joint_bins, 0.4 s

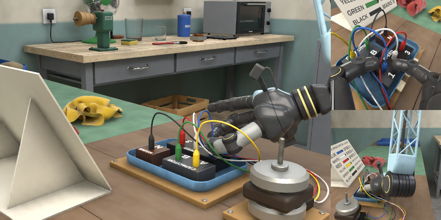R joints 4 71 21 112 45 -79 73, 762 -13 70, 71 -54 -45, -59 -81 4, 23, tips 0 -24 158, 30 123 159, 0 23 160, -30 123 159. Torso joints 662. Base. Camera 1174 658 333, -41 -88 -25, -91 42 1

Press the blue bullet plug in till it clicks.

128 128 128 129 128 127 129 38 128 130 127 128 129 127 128 127 128 128 128 128 129 128 128 128
